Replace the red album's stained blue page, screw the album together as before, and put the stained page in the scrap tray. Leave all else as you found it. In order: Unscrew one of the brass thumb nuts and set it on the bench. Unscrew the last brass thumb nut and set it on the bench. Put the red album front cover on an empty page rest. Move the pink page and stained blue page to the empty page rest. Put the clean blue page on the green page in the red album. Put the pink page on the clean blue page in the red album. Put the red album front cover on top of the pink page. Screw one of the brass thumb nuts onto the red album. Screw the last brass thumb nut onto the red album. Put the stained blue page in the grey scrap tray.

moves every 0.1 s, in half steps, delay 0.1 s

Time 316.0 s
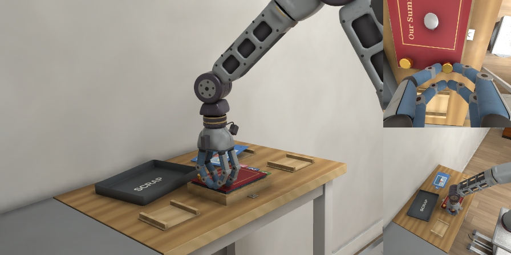C513 R508605540500600501578501437020t519483646i518518646m482507643r482492643e576485507

Rt500495500i500504500m500505500r500495500
Rt500494500i500506500m500511502r500490502
Rt500496500i500504500m500512502r500489502
Ri500501500m500510502r500491502
R498500503500526500500m500506502r500494502
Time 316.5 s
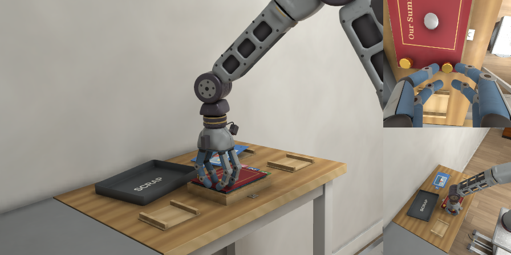C513 R508605540500600501577501437030t519477646i518523646m482518645r482483645e576485507

R493500507500574500500
R492500514500612500500
R492500516500626500500m500501500
R497500520500626500500r500499500
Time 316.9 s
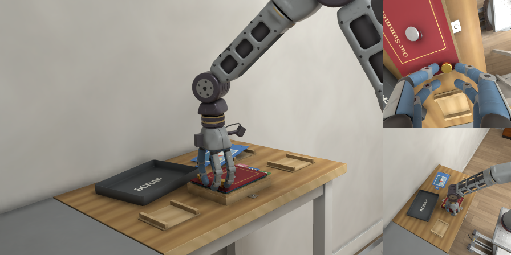C513 R507605542500600501533501406030t519477646i518523646m482522647r482478647e575486507

R500500519500626500500
R505500519500628500500
R508500517500628500500
R513500513500628500500
